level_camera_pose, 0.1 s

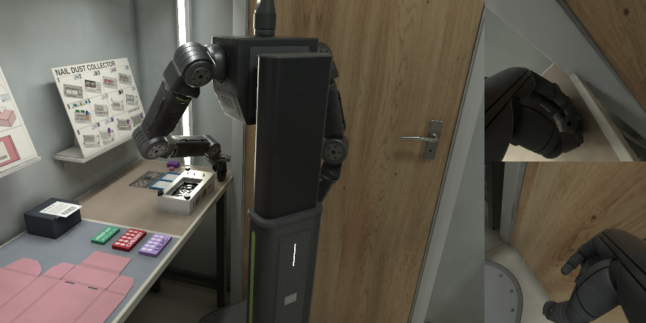R 215 875 1267, -13 97 -22, -7 22 97, 22, tips 12 15 104, 13 64 105, 5 37 62, -9 34 55, -18 33 49. L -80 626 1413, 1 100 0, -28 0 -96, 14, tips 13 -25 104, 20 -52 105, 5 -52 105, -8 -34 49, -18 -34 44. Base. Camera 1400, 1 36 93, 100 -2 0
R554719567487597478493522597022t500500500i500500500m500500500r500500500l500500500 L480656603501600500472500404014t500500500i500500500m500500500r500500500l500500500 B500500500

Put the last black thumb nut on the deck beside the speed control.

Rm500499500l500500499 L480651603501600500476500403000t501491498i499504499m500503499r500499499l500500499
